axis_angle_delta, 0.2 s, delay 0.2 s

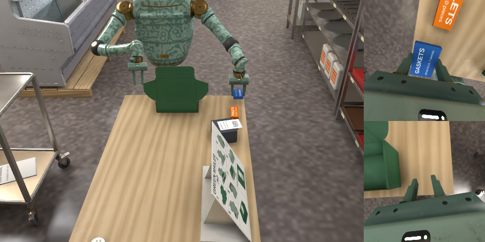R 493 -121 118, 50 4 -87, 11 -99 2, 34. L 515 470 56, 0 0 -100, -1 -100 0, 56. Base. Camera 2354 297 1176, -81 -7 -58, -6 100 -4

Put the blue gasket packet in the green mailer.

right position: 0.0 0.0 0.0
left position: 1.0 -9.1 3.0; gripper: 4.6
base: 0.0 0.0 0.0
